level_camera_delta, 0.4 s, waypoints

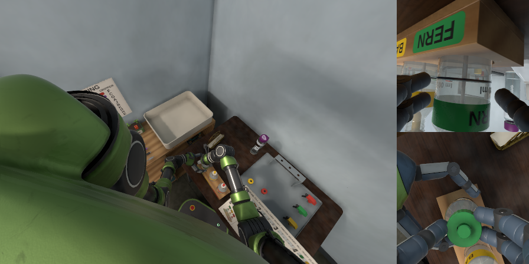R 49 887 325, -6 96 27, 95 -3 32, 26, tips 0 -22 145, 12 19 146, -12 22 146. L 44 971 327, 89 42 -19, 21 0 98, 66, tips 0 42 146, 12 -41 147, -12 -41 147. Base. Camera 1043, 0 86 52, 100 0 0

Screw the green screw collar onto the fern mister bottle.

R500503500500500500485t500516494i500489496m500485495 L500500500500500500501t500500500i500500501m500500500 B500500500
